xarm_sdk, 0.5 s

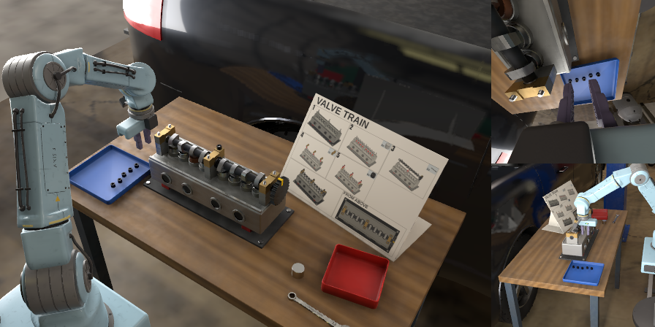R 528 204 186, 0 0 -100, -100 1 0, 22. Base. Camera -224 -666 1030, 63 44 -64, 57 -82 0
arm.set_servo_cartesian([527.9, 203.6, 186.1, -179.8, -0.2, -90.8])
arm.set_gripper_position(261)
base.move(0.0, 0.0, 0.0)

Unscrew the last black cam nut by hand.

arm.set_servo_cartesian([594.4, 74.7, 217.1, -179.4, 0.2, -142.6])
base.move(0.0, -0.1, 0.0)
